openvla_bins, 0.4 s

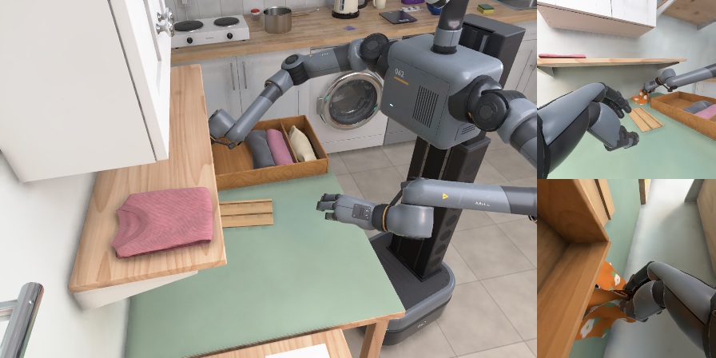R -303 -32 1310, -67 44 59, -24 63 -74, 1, tips 17 40 122, 24 58 124, 6 58 124, -14 43 56. L 172 74 986, -29 13 95, 93 28 25, 39, tips 17 -20 124, 26 -75 125, 6 -75 125, -13 -40 66. Base. Camera 1699, -5 -77 -64

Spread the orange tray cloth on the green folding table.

145 113 99 137 112 155 0 128 128 128 128 128 128 128 128 128 128 128 128 128 128 128 128 128 128 102 128 128 128 128 128 128 128 128 128 128 128 128 128 128 128
